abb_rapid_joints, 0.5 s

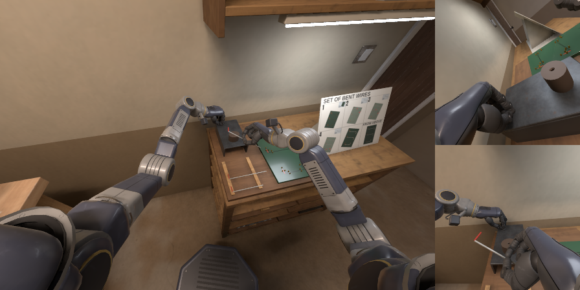R joints 46 45 -64 100 56 -59 43, 538 -52 175, 0 70 -72, 100 6 6, 0, tips 18 39 106, 19 52 108, 6 45 63, -10 42 56, -21 41 51. L joints 2 61 -10 34 55 -61 -62, 718 54 99, 19 -24 -95, -55 78 -30, 0, tips 15 -47 121, 23 -54 127, 4 -50 124, -12 -51 122, -27 -53 109. Torso joints 604. Base. Camera 107 8 623, 65 7 -75, 10 -99 0
T_ROB_R: MoveAbsJ [45.6,45.1,-64.3,100.0,56.3,-58.7,43.0], vmax, fine, tool0;
T_ROB_R: g_MoveTo 0.0;
T_ROB_R: Set_thumb [17.6,38.5,106.1];
T_ROB_R: Set_index [19.1,51.6,108.1];
T_ROB_R: Set_middle [6.4,44.6,62.9];
T_ROB_R: Set_ring [-10.1,41.5,56.4];
T_ROB_R: Set_little [-21.2,41.1,51.2];
T_ROB_L: MoveAbsJ [2.1,60.8,-10.5,33.7,54.8,-61.4,-62.1], vmax, fine, tool0;
T_ROB_L: g_MoveTo 0.0;
T_ROB_L: Set_thumb [15.0,-47.3,121.1];
T_ROB_L: Set_index [22.7,-53.6,126.5];
T_ROB_L: Set_middle [3.7,-49.9,123.9];
T_ROB_L: Set_ring [-12.3,-50.7,121.7];
T_ROB_L: Set_little [-27.1,-52.6,108.7];
Set_torso [604.2];
Set_base [0.0,0.0,0.0];

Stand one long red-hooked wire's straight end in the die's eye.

T_ROB_R: MoveAbsJ [39.6,41.9,-53.5,86.2,84.3,-48.6,33.0], vmax, fine, tool0;
T_ROB_R: Set_thumb [18.5,44.5,103.1];
T_ROB_R: Set_index [20.1,45.6,104.0];
T_ROB_R: Set_middle [6.4,44.6,63.5];
T_ROB_R: Set_ring [-10.0,43.5,55.5];
T_ROB_R: Set_little [-22.1,42.1,51.3];
T_ROB_L: MoveAbsJ [1.7,60.6,-10.6,30.9,54.7,-61.0,-63.2], vmax, fine, tool0;
T_ROB_L: Set_thumb [15.9,-49.9,120.4];
T_ROB_L: Set_index [21.4,-45.8,123.7];
T_ROB_L: Set_middle [3.7,-47.8,123.8];
T_ROB_L: Set_ring [-12.3,-51.5,121.7];
T_ROB_L: Set_little [-27.0,-52.7,108.7];
Set_base [-0.1,0.0,0.0];
